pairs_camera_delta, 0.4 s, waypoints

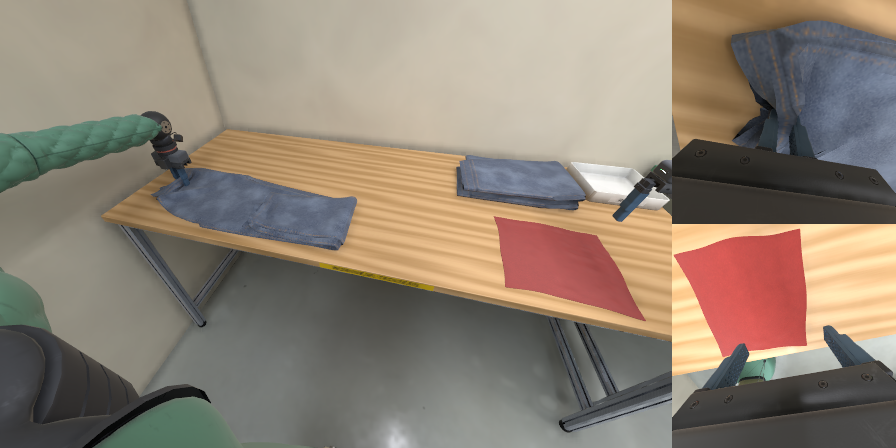R 669 -11 538, 0 74 67, 97 16 -19, 105. L -569 -157 950, 3 74 67, 97 15 -20, 15. Base. Head 20 42. Camera 1339, 0 -74 -67

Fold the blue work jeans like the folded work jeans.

R: position x=+0 y=+0 z=+0 rotation rx=+0.0 ry=+0.0 rz=+0.0 | L: position x=+4 y=-3 z=-4 rotation rx=-0.2 ry=+0.0 rz=+0.3 grip=-5 | base forward=+0 left=+0 turn_left=+0.0 | head pan=+0.3 tilt=-0.2
